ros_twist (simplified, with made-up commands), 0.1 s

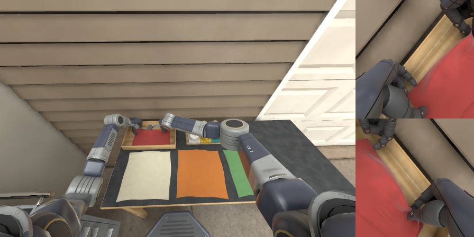R 627 74 24, 0 0 -100, 94 33 0, 0, tips 15 43 126, 16 57 127, 6 45 63, -10 43 56, -22 42 51. L 634 246 30, 0 0 -100, -94 35 0, 28, tips 15 -17 124, 15 -77 125, 7 -43 74, -10 -40 66, -22 -39 60. Base. Camera 115 -2 673, 69 -3 -72, -4 -100 0

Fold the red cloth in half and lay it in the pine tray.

right_twist: {linear: {x: 0.000, y: 0.000, z: 0.000}, angular: {x: 0.00, y: 0.00, z: 0.00}}
right_gripper: {position: 0.000}
right_thumb: {thumb_x: 0.000, thumb_y: 0.000, thumb_z: 0.000}
right_index: {index_x: 0.000, index_y: 0.000, index_z: 0.000}
right_middle: {middle_x: 0.000, middle_y: 0.000, middle_z: 0.000}
right_ring: {ring_x: 0.000, ring_y: 0.000, ring_z: 0.000}
right_little: {little_x: 0.000, little_y: 0.000, little_z: 0.000}
left_twist: {linear: {x: 0.001, y: 0.000, z: -0.016}, angular: {x: 0.00, y: 0.00, z: 0.00}}
left_gripper: {position: 0.028}
left_thumb: {thumb_x: 0.000, thumb_y: 0.000, thumb_z: 0.000}
left_index: {index_x: 0.000, index_y: 0.000, index_z: 0.000}
left_middle: {middle_x: 0.000, middle_y: 0.000, middle_z: 0.000}
left_ring: {ring_x: 0.000, ring_y: 0.000, ring_z: 0.000}
left_little: {little_x: 0.000, little_y: 0.000, little_z: 0.000}
cmd_vel: {linear: {x: 0.000, y: 0.000}, angular: {z: 0.00}}
